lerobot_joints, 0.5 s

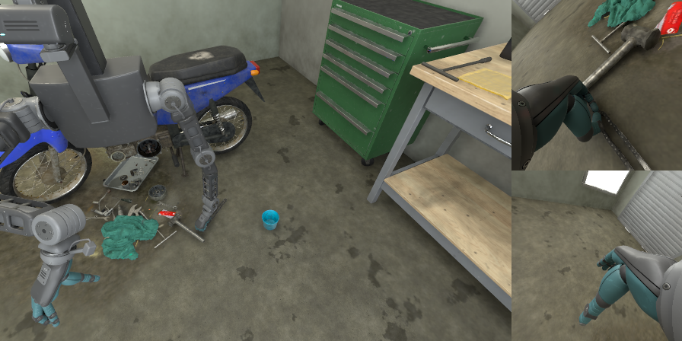R joints 91 18 -91 79 -121 97 -71, 634 -68 684, 0 10 -99, 67 -74 -7, 96, tips 15 -12 123, 21 106 124, 4 106 125, -13 107 122. L joints -2 17 -80 24 24 23 -4, 69 237 0, -7 12 -99, -51 85 13, 0, tips 18 -36 107, 19 -52 107, 7 -44 67, -10 -42 60. Torso joints 5. Base. Camera 970 309 1370, -67 19 -72, 28 96 0
{"right_j1.pos": 91.1, "right_j2.pos": 17.5, "right_j3.pos": -90.7, "right_j4.pos": 79.5, "right_j5.pos": -121.2, "right_j6.pos": 97.2, "right_j7.pos": -71.1, "right_grip.pos": 100, "right_thumb_x.pos": 15.0, "right_thumb_y.pos": -12.0, "right_thumb_z.pos": 123.1, "right_index_x.pos": 21.1, "right_index_y.pos": 105.6, "right_index_z.pos": 124.2, "right_middle_x.pos": 4.0, "right_middle_y.pos": 106.3, "right_middle_z.pos": 125.3, "right_ring_x.pos": -12.5, "right_ring_y.pos": 106.7, "right_ring_z.pos": 121.6, "left_j1.pos": -2.1, "left_j2.pos": 17.5, "left_j3.pos": -79.6, "left_j4.pos": 23.8, "left_j5.pos": 24.0, "left_j6.pos": 23.2, "left_j7.pos": -3.5, "left_grip.pos": 0, "left_thumb_x.pos": 17.6, "left_thumb_y.pos": -35.8, "left_thumb_z.pos": 106.6, "left_index_x.pos": 19.1, "left_index_y.pos": -52.0, "left_index_z.pos": 107.4, "left_middle_x.pos": 6.8, "left_middle_y.pos": -43.7, "left_middle_z.pos": 67.5, "left_ring_x.pos": -10.0, "left_ring_y.pos": -41.8, "left_ring_z.pos": 59.5, "t1.pos": 5.3, "forward.pos": 0.0, "left.pos": 0.0, "turn_left.pos": 0.0}

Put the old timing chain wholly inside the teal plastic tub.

{"right_j1.pos": 91.1, "right_j2.pos": 17.6, "right_j3.pos": -90.7, "right_j4.pos": 79.5, "right_j5.pos": -121.2, "right_j6.pos": 97.3, "right_j7.pos": -71.1, "right_grip.pos": 100, "right_thumb_x.pos": 14.9, "right_thumb_y.pos": -12.0, "right_thumb_z.pos": 123.1, "right_index_x.pos": 21.1, "right_index_y.pos": 105.6, "right_index_z.pos": 124.3, "right_middle_x.pos": 3.9, "right_middle_y.pos": 106.3, "right_middle_z.pos": 125.3, "right_ring_x.pos": -12.6, "right_ring_y.pos": 106.7, "right_ring_z.pos": 121.6, "left_j1.pos": -2.2, "left_j2.pos": 17.4, "left_j3.pos": -79.7, "left_j4.pos": 23.7, "left_j5.pos": 24.0, "left_j6.pos": 23.2, "left_j7.pos": -3.5, "left_grip.pos": 0, "left_thumb_x.pos": 18.0, "left_thumb_y.pos": -38.4, "left_thumb_z.pos": 105.6, "left_index_x.pos": 19.1, "left_index_y.pos": -50.0, "left_index_z.pos": 106.4, "left_middle_x.pos": 6.7, "left_middle_y.pos": -43.7, "left_middle_z.pos": 67.6, "left_ring_x.pos": -10.0, "left_ring_y.pos": -42.0, "left_ring_z.pos": 60.1, "t1.pos": 5.3, "forward.pos": 0.0, "left.pos": 0.0, "turn_left.pos": 0.0}
